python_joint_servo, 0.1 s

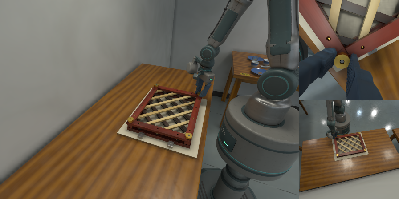R joints 48 15 144 -7 16 118, 249 -251 74, 3 -8 -100, 35 -93 8, 26. Torso joints 202. Base. Camera 571 570 576, -3 -83 -56, -100 3 2
arm.servo_j([0.831, 0.266, 2.520, -0.122, 0.281, 2.065])
arm.gripper.move(0.026)
torso.move(0.202)
base.move(0.000, 0.000, 0.000)

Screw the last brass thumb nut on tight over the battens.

arm.servo_j([0.814, 0.271, 2.512, -0.253, 0.314, 2.677])
arm.gripper.move(0.017)
